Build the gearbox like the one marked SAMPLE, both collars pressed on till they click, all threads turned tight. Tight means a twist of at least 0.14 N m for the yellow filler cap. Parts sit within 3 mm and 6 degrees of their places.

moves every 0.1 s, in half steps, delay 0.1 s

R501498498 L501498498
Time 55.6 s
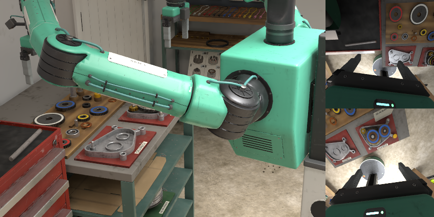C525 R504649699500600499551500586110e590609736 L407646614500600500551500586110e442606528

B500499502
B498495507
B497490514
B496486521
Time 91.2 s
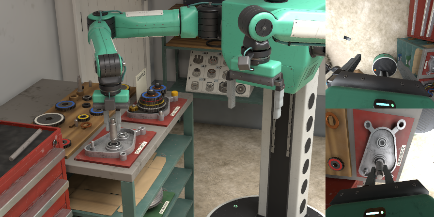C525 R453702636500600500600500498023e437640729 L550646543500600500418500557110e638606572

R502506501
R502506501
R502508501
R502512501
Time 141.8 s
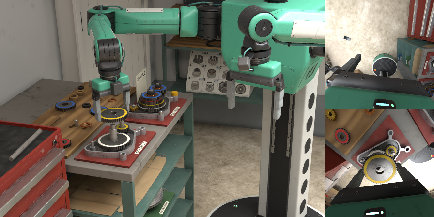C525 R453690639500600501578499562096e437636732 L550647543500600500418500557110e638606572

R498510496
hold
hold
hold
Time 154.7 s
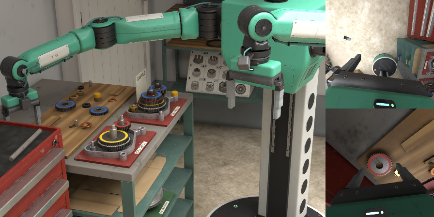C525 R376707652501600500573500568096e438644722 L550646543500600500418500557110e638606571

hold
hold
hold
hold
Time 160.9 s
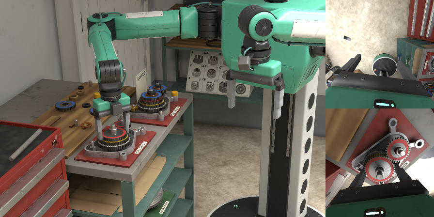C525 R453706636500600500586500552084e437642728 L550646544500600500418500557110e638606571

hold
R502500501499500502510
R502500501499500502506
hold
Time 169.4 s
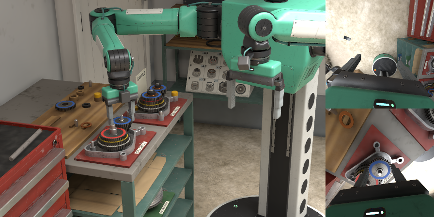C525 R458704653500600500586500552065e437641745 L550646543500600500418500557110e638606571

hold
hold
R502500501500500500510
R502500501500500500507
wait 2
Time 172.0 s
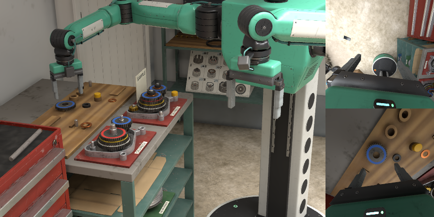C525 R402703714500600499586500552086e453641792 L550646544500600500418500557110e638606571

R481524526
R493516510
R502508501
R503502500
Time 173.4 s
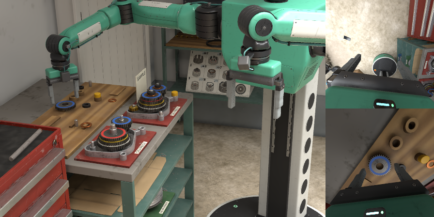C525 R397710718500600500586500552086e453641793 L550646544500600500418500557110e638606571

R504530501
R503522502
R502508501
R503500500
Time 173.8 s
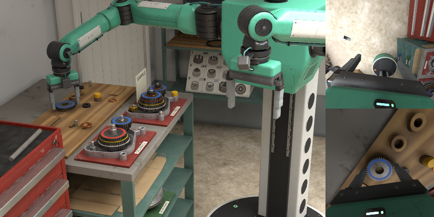C525 R398716718501600500586499552086e453641792 L550646544500600500418500557110e638606571

R503498500
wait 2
R502498501499500502460
R502498501499500502460
R504496501500500500460
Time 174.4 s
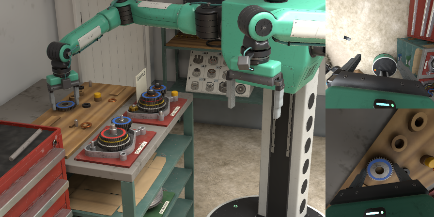C525 R398716718500600500586500552083e453641792 L550646544500600500418500557110e638606571

R503496500500500500490
R503490500500500500490
R505476496500500500490
R517460480
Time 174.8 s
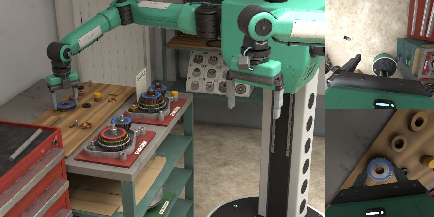C525 R398716718500600500586500552073e453641792 L550646544500600500418500557110e638606571

R534452455
R546454435502502501500
R553462422
R555470419500502500500
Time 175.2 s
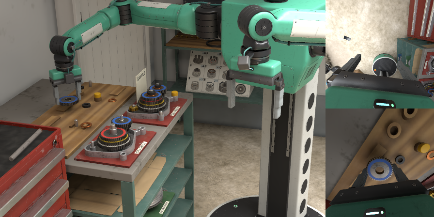C525 R402708711500600500586500551073e452641790 L550646544500600500418500557110e638606571

R557474418497502500500e475492454 Le496502499
R557474420497502500500
R555472419
R557476420500502500500
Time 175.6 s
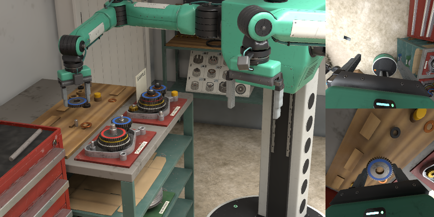C525 R415702691500600500587501550073e447640780 L550646544500600500418500557110e638606571

R557474418500502500500
R555472419500502500500
R557472420500502500500
R558474419e481486421
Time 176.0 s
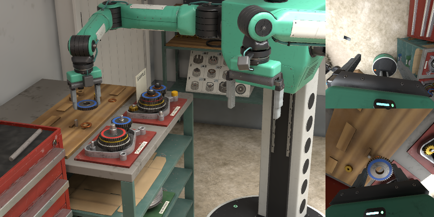C525 R427697674500600500587500548073e441639767 L550647543500600500418500557110e638606571

R558474419498502499500 Le494496501
R557474420
R558478419500502500500
R556486422499502502500
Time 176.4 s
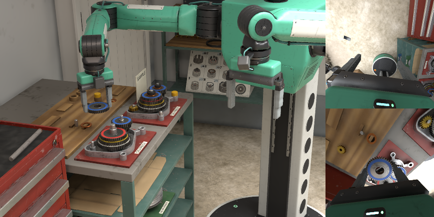C525 R438692658500600500588500547073e438636750 L550646543500600500418500557110e638606572

R552488424
R544498438498502499500
R532508457
R521514476
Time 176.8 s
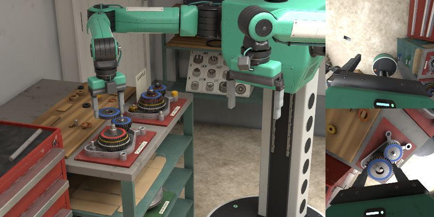C525 R451691639500600500589500546073e437635733 L550647543500600500418500557110e638606572

R509512492
R503506500
hold
hold
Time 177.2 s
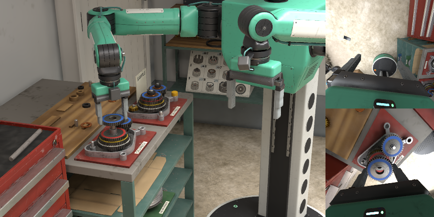C525 R453694636500600500589500546073e437636729 L550646543500600500418500557110e638606572

hold
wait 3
R500508503
R500520503
R502522501
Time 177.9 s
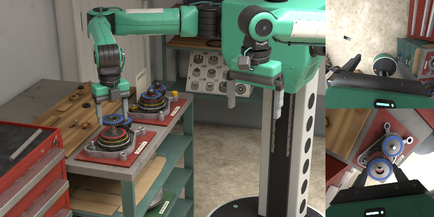C525 R453695636500600500589500546073e437637729 L550646543500600500418500557110e638606572

R502516501
R502510501
R502508501
R502512501
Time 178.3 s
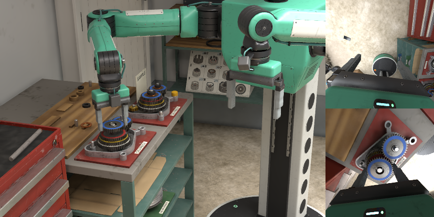C525 R453699636500600500589500546073e437639729 L550647543500600500418500557110e638606572

R503516502
R503514500
R503508500
hold
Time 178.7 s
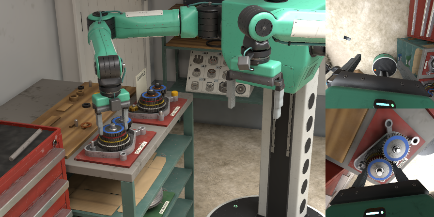C525 R453703636500600500589500546073e437640729 L550646543500600500418500557110e638606572

hold
R502500501499500502510
R502500501499500502507
hold
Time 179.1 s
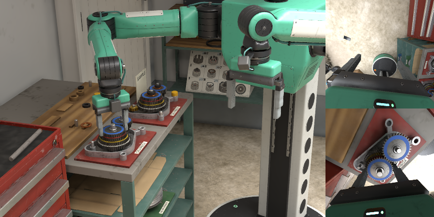C525 R453704636500600500589500546075e437641729 L550646543500600500418500557110e638606572

hold
R502496501
R502484501
R500466503
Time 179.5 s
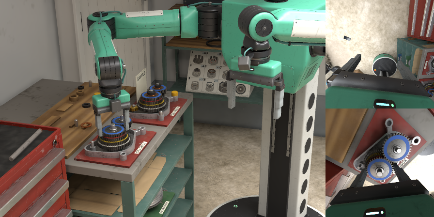C525 R453703636500600500589500546080e437641729 L550647543500600500418500557110e638606572

R492446517500502500500
R480438533502504501500
R462456557500506500500e499482552
R448484573500508500473e500494570
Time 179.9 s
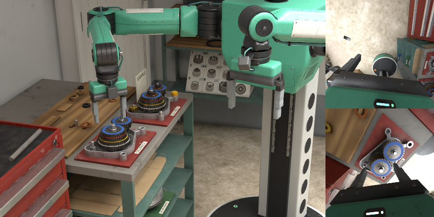C525 R450692641500600500590501544080e437637733 L550646543500600500418500557110e638606572

R442506581500508500500e503506580
R443520582500506500500e506510572
R446528579503506500500
R448532576502508501500
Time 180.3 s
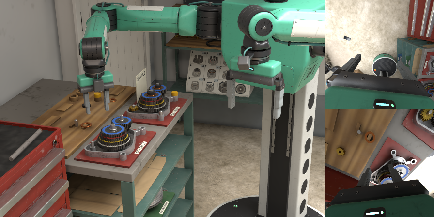C525 R438694656500600500592500540053e438637751 L550646544500600500418500557110e638606572

R450536570500508500500
R456538565500506500500
R468536549500504500500
R480532530502504501500
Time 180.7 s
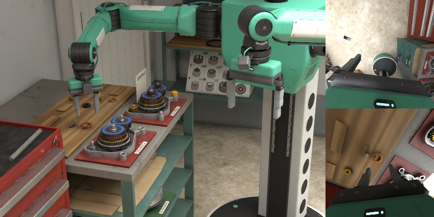C525 R426703673500600500594500534053e440640764 L550646544500600500418500557110e638606572

R493524512
R500514503
hold
hold
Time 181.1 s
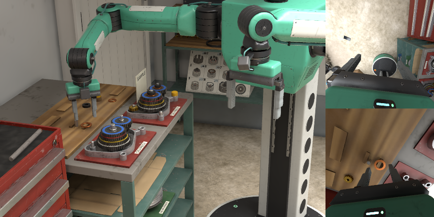C525 R424708675500600501594500533053e441642767 L550647543500600500418500557110e638606572

hold
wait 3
R503510502
R503520502
R503526500
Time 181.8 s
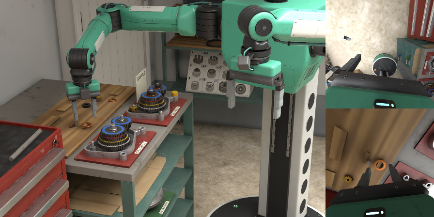C525 R424709675500600500594500533053e441642767 L550646544500600500418500557110e638606572

R503526500
R503518500
R502508501
R502502501
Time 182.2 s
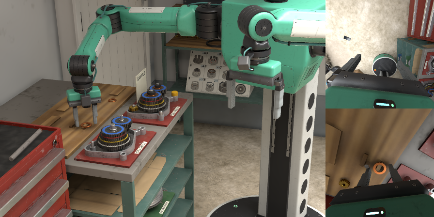C525 R424715675500600501594500533053e441643766 L550646543500600500418500557110e638606572

hold
hold
hold
R503496500500500500460
R504496501500500500460
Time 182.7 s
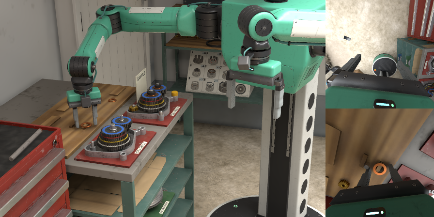C525 R424716675500600501594500533053e441643766 L550646544500600500418500557110e638606572

R503498502499500502460
R502498501499500502490
R502490501500500500490
R503476500500500500490
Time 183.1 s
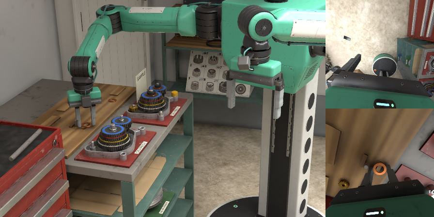C525 R424716675499600500594500533039e441643767 L550646543500600500418500557110e638606572

R510458490
R522442474e492484477
R538438453e487482460
R550446437500500500500e488486443
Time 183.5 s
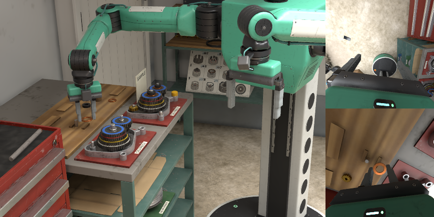C525 R425709674500600500594500533039e441641765 L550646544500600500418500557110e638606572

R556454429e486488429
R555458426e487490428
R555462426e490488420
R557464428e493488420
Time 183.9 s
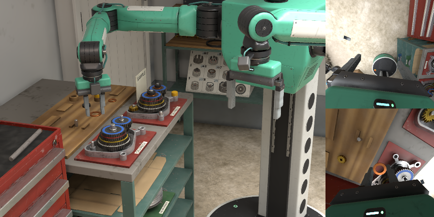C525 R437697658499600500594500533039e438638752 L550646543500600500418500557110e638606572

R556470429498500499500e496488425
R553478432
R545492444
R532508461
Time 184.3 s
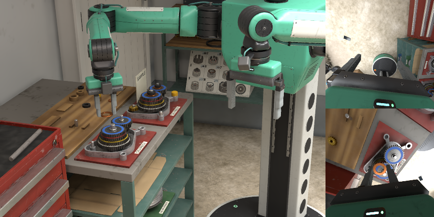C525 R449691642500600500595500533039e437636735 L550647543500600500418500557110e638606572

R517516480
R508514493
R503508500
hold
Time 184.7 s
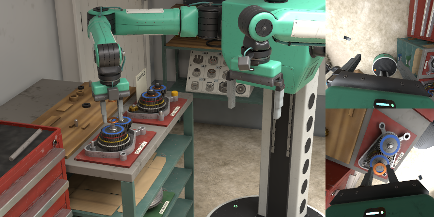C525 R453694636500600500594500533039e437637729 L550646543500600500418500557110e638606572

R502500501
hold
hold
hold
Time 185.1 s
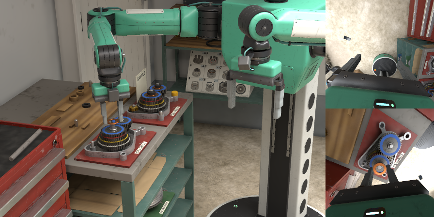C525 R453694636500600500594500533039e437637729 L550646543500600500418500557110e638606572

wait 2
R500508503
R500518503
R502522501
R502518501
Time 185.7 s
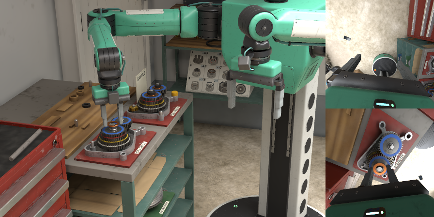C525 R453697636500600500594500533039e437638729 L550646543500600500418500557110e638606572

R502514501
R502510501
R502508501
R502506501
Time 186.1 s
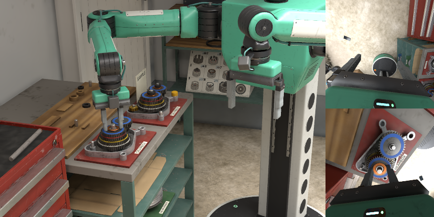C525 R453701636500600500594500533039e437639729 L550646543500600500418500557110e638606572

hold
hold
R502502501502500501510
R502502501500500503508
hold
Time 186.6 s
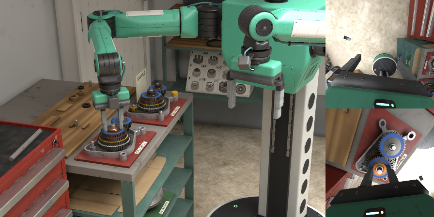C525 R453701636500600500594500533048e437640729 L550646543500600500418500557110e638606572

R503504502500500500500
R502500501
R502488501
R502470507
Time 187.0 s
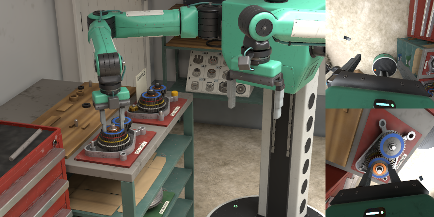C525 R453701636500600500594500533047e437640729 L550646543500600500418500557110e638606572

R499454532
R496452559
R491468583e500484577
R490486597
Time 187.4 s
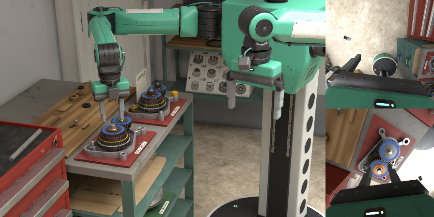C525 R452693643500600500594500533047e437637736 L550647543500600500418500557110e638606572

R489498602
R489506602
R491510603
R491512603
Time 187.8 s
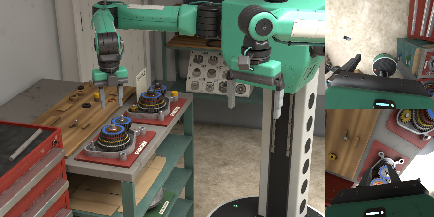C525 R449692664500600500594500533047e439637758 L550646544500600500418500557110e638606572

R489512602
R489514602
R490514600
R490514600
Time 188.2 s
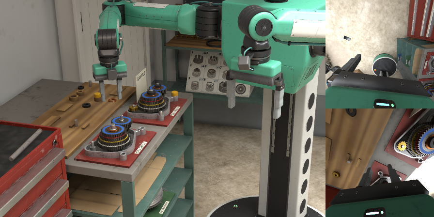C525 R447696687500600500594500533047e447640781 L550646544500600500418500557110e638606572

R492514601502500501500
R492514601
R490514600e570508580
R490514600e571510576
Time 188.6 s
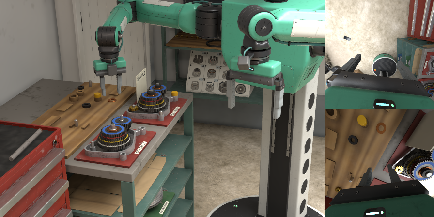C525 R444699706500600500594500533047e460641801 L550646544500600500418500557110e638606572

R491516596e569510564
R493518587
R494522565
R496526542
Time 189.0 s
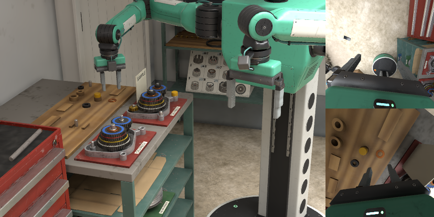C525 R442703727500600499594500533047e476643817 L550646544500600500418500557110e637606572

R500522520
R502514507
hold
R503500500
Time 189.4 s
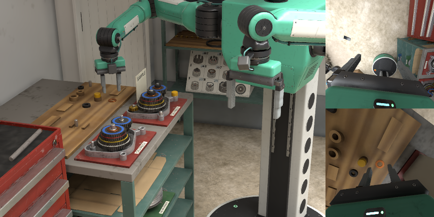C525 R441708735500600500594500533047e480642820 L550646543500600500418500557110e637606572

hold
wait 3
R501496498
hold
hold
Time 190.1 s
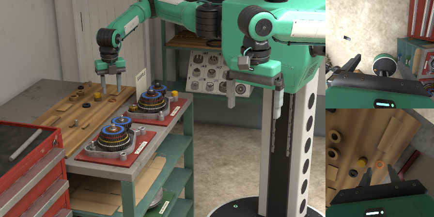C525 R441709735500600500594500533047e480642820 L550646544500600500418500557110e637606572

hold
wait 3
R503512500
R503526500
R503534500
